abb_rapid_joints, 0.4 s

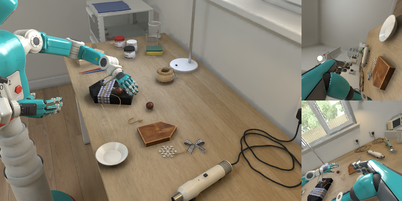R joints 40 54 -13 118 -75 59 -120, 333 -86 280, -25 93 -26, 96 22 -14, 63, tips 10 -8 81, 14 69 82, 3 70 83, -8 70 80, -19 69 68. L joints 17 63 -18 101 -87 19 124, 421 233 125, 65 -6 -75, -54 66 -52, 63, tips 10 8 81, 14 -69 82, 3 -70 83, -8 -70 80, -19 -69 68. Torso joints 302. Camera 853 -563 708, -33 76 -56, 92 40 -1
T_ROB_R: MoveAbsJ [40.5,53.7,-13.1,118.4,-74.9,59.1,-120.1], vmax, fine, tool0;
T_ROB_R: g_MoveTo 63.4;
T_ROB_R: Set_thumb [9.8,-7.6,81.3];
T_ROB_R: Set_index [13.9,69.4,82.1];
T_ROB_R: Set_middle [2.6,69.8,82.7];
T_ROB_R: Set_ring [-8.3,70.1,80.3];
T_ROB_R: Set_little [-18.6,68.6,67.6];
T_ROB_L: MoveAbsJ [17.3,63.0,-17.8,101.2,-87.5,19.3,124.5], vmax, fine, tool0;
T_ROB_L: g_MoveTo 63.4;
T_ROB_L: Set_thumb [9.9,7.6,81.3];
T_ROB_L: Set_index [13.9,-69.4,82.1];
T_ROB_L: Set_middle [2.6,-69.8,82.7];
T_ROB_L: Set_ring [-8.3,-70.2,80.2];
T_ROB_L: Set_little [-18.5,-68.7,67.6];
Set_torso [301.9];

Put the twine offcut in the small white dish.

T_ROB_L: MoveAbsJ [14.6,57.6,-20.0,96.2,-88.9,11.8,142.6], vmax, fine, tool0;
